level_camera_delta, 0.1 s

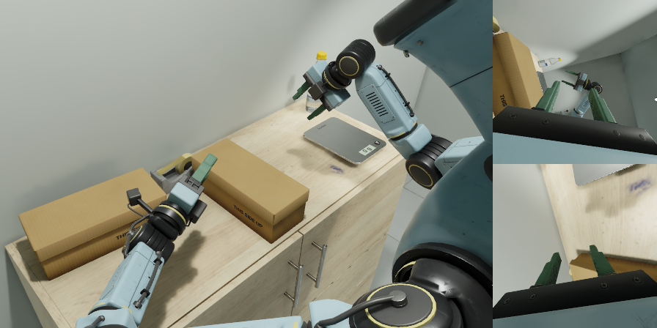R 168 563 987, -41 81 41, 59 58 -57, 55. L -69 549 696, 43 -18 89, 32 -89 -33, 55. Camera 782, 1 61 79, 100 -2 0

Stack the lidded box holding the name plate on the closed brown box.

R500500500 L515528509488513491500
